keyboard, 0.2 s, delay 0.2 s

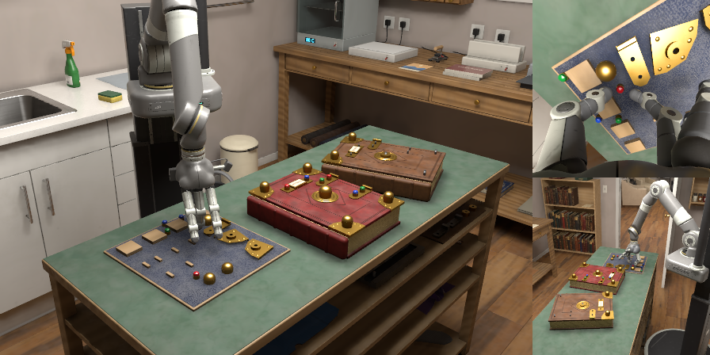R -186 710 1290, 0 100 0, 31 0 -95, 29, tips 0 -28 176, 30 124 158, 0 24 178, -30 125 157. Base. Camera 1616, 0 42 91, 100 0 0

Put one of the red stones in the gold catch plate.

> f4 x11 thumb 0 2 -1 middle 0 -3 -1
